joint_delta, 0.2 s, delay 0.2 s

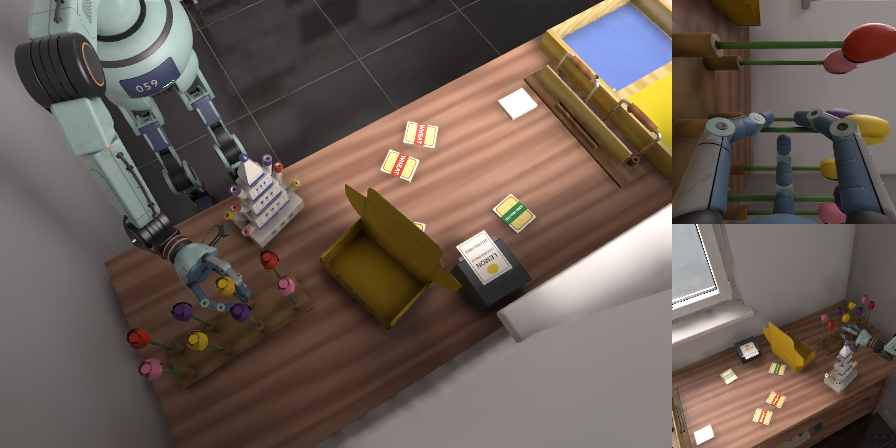R joints 16 66 86 -40 -75 45, 710 -54 132, 92 39 0, 20 -46 86, 28, tips 0 -22 146, 19 11 146, -19 11 147. Torso joints 278. Base. Camera 984 46 1007, -32 16 -93, 52 86 -3

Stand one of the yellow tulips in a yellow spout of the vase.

R500500500500500500496t500500500i500500500m506497499
